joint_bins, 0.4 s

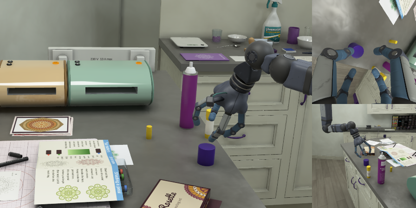R joints -40 -16 121 3 -77 48, 254 202 108, 37 29 -88, 92 -24 30, 71, tips 0 -44 147, 43 0 147, 0 43 147, -43 0 147. Torso joints 603. Base. Camera -1001 613 619, 93 -19 -33, -18 -98 5

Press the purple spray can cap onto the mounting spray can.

122 126 129 136 129 124 120 128 128 128 128 128 128 128 128 128 128 128 128 128 128 128 128
